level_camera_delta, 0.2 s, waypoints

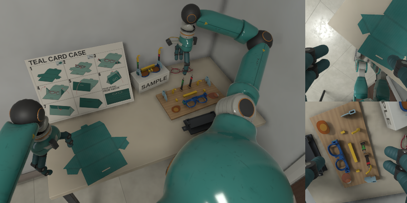R 151 638 777, -2 100 -2, -17 1 98, 87, tips 0 -55 146, 12 48 147, -12 48 147. L -287 663 323, 1 100 1, 49 -1 87, 86, tips 0 55 146, 12 -47 147, -12 -47 147. Base. Camera 852, 2 76 65, 100 -3 0

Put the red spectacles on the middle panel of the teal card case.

R511517539501500500491t500508500i500497500m500497500 L499505503500495500482t500492500i500512489m500512489 B500500500
